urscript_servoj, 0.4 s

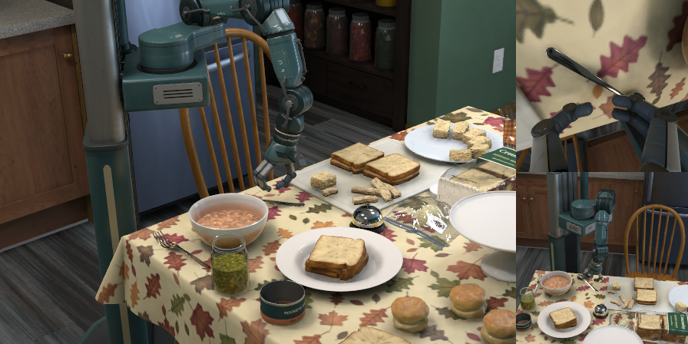R joints -44 101 69 93 -27 30 121, 286 -180 35, -27 0 -96, -85 -47 24, 22, tips 0 -18 108, 10 18 109, -10 18 109. Torso joints 741. Camera 89 -2007 918, 8 91 -41, 99 -11 -3
servoj([-0.7720, 1.7541, 1.2066, 1.6192, -0.4741, 0.5159, 2.1079])
rq_move(202)
set_thumb([0.000, -0.018, 0.108])
set_index([0.010, 0.018, 0.109])
set_middle([-0.010, 0.018, 0.109])
set_torso([0.741])

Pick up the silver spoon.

servoj([-0.6989, 1.6916, 1.1827, 1.6551, -0.4509, 0.4686, 1.7910])
